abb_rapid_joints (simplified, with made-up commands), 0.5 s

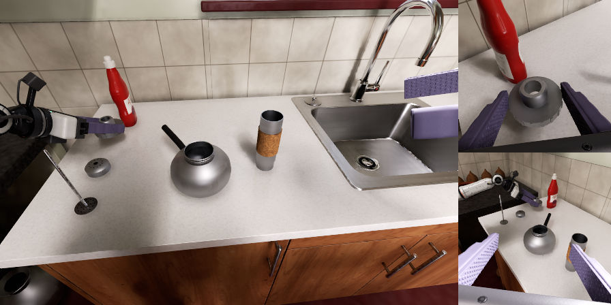R joints 29 57 45 136 -62 97 19, 309 -243 316, 59 70 -41, 72 -68 -12, 112. L joints 59 41 -44 75 -107 50 -14, 726 238 73, 70 -43 -56, -53 -85 0, 81. Torso joints 350. Base. Camera 153 -15 417, 74 -14 -66, -18 -98 0
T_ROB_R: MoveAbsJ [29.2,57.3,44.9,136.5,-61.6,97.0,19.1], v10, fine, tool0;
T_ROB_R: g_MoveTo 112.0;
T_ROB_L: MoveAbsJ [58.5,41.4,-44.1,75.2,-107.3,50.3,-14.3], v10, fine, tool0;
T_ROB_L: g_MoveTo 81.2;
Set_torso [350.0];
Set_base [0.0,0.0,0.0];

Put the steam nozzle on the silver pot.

T_ROB_R: MoveAbsJ [32.1,61.7,24.5,125.8,-72.1,97.3,-12.2], v200, fine, tool0;
T_ROB_L: MoveAbsJ [63.8,47.4,-42.0,93.3,-104.6,61.8,-3.7], v300, fine, tool0;
T_ROB_L: g_MoveTo 71.4;
